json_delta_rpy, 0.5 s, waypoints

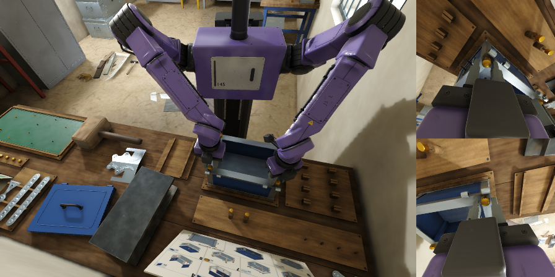R 443 -79 137, 0 0 -100, -19 -98 0, 27. L 485 152 137, 0 0 -100, 34 -94 0, 28. Base. Camera 815 -25 765, -62 -10 -78, -10 99 -4

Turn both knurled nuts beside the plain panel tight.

{"right": {"position": {"x": 0.3, "y": -2.8, "z": -0.3}, "rotation": {"roll": 0.1, "pitch": 0.0, "yaw": 14.4}, "grip": 0.02}, "left": {"position": {"x": 1.8, "y": -1.5, "z": 0.5}, "rotation": {"roll": 0.1, "pitch": 0.0, "yaw": 14.6}, "grip": 0.04}}
